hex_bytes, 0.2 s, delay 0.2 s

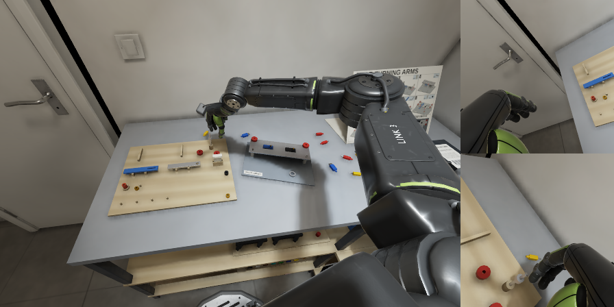R -50 441 546, 0 100 0, -54 0 84, 36, tips 15 21 124, 24 73 126, 6 73 126, -10 40 66, -21 39 60. L -390 195 140, 0 100 0, 39 0 -92, 96, tips 15 12 123, 21 -106 124, 4 -106 125, -13 -107 122, -28 -104 102. Base. Head -23 46. Camera 571, 0 72 70, 100 0 0

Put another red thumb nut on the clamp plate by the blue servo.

9188DC89A7FB80A6DC9EE8008008008008008008008008008008008008008008007FB801801800800800000800800800800800800800800800800800800800800800800800800800800
